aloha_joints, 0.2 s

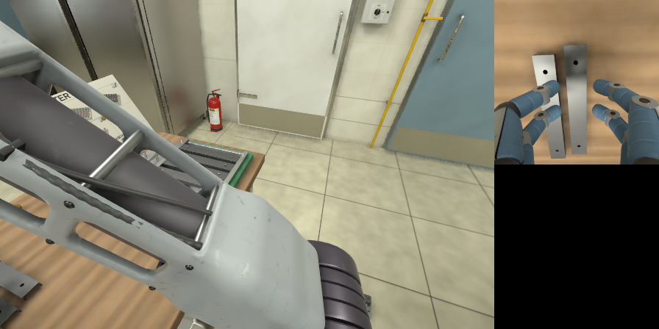R joints -34 41 88 0 51 -77, 805 354 69, 0 0 -100, -36 93 0, 41, tips 19 -28 146, 18 29 146, -18 29 147, -18 -29 146. Torso joints 392. Base. Camera 277 126 535, 53 -58 -62, -74 -67 0
[-0.601, 0.716, 1.534, 0.005, 0.893, -1.340, 0.33, 0.019, -0.028, 0.146, 0.018, 0.029, 0.146, -0.018, 0.029, 0.147, -0.018, -0.029, 0.146, 0.392, 0.000, 0.000, 0.000]

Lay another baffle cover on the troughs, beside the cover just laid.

[-0.599, 0.758, 1.544, 0.005, 0.841, -1.351, 0.33, 0.019, -0.028, 0.146, 0.018, 0.028, 0.146, -0.018, 0.029, 0.147, -0.018, -0.028, 0.146, 0.392, 0.000, 0.000, 0.000]
